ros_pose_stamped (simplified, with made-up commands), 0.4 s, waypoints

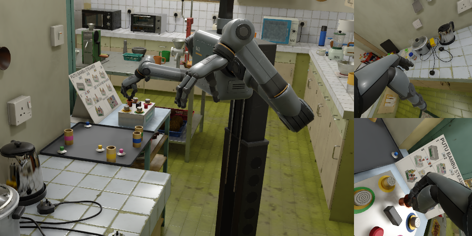R 262 -620 140, -12 -24 -96, 95 -32 -4, 2, tips 16 36 122, 24 51 123, 6 59 124, -14 43 56. L 381 473 457, 0 0 -100, -100 0 0, 96, tips 17 13 122, 29 -106 123, 6 -107 125, -18 -107 121. Base. Camera 879 1476 791, -38 -87 -33, -92 38 5
right_pose: {position: {x: 0.2619, y: -0.6202, z: 0.1395}, orientation: {x: 0.803, y: 0.580, z: -0.120, w: 0.065}}
right_gripper: {position: 0.0024}
right_thumb: {thumb_x: 0.0165, thumb_y: 0.0362, thumb_z: 0.1222}
right_index: {index_x: 0.0239, index_y: 0.0515, index_z: 0.1231}
right_middle: {middle_x: 0.0056, middle_y: 0.0588, middle_z: 0.1241}
right_ring: {ring_x: -0.0135, ring_y: 0.0426, ring_z: 0.0564}
left_pose: {position: {x: 0.3807, y: 0.4734, z: 0.4574}, orientation: {x: 0.707, y: -0.707, z: 0.001, w: 0.000}}
left_gripper: {position: 0.0960}
left_thumb: {thumb_x: 0.0169, thumb_y: 0.0126, thumb_z: 0.1220}
left_index: {index_x: 0.0291, index_y: -0.1060, index_z: 0.1235}
left_middle: {middle_x: 0.0056, middle_y: -0.1069, middle_z: 0.1246}
left_ring: {ring_x: -0.0180, ring_y: -0.1070, ring_z: 0.1210}
base: {forward: 0.0000, left: 0.0000, turn_left: 0.000}

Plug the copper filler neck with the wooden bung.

right_pose: {position: {x: 0.2592, y: -0.6213, z: 0.1175}, orientation: {x: 0.804, y: 0.579, z: -0.122, w: 0.057}}
right_gripper: {position: 0.0000}
right_thumb: {thumb_x: 0.0207, thumb_y: 0.0653, thumb_z: 0.1083}
right_index: {index_x: 0.0230, index_y: 0.0395, index_z: 0.1174}
right_middle: {middle_x: 0.0056, middle_y: 0.0423, middle_z: 0.1161}
right_ring: {ring_x: -0.0133, ring_y: 0.0417, ring_z: 0.0571}
left_pose: {position: {x: 0.3803, y: 0.4722, z: 0.4571}, orientation: {x: 0.707, y: -0.707, z: 0.000, w: 0.000}}
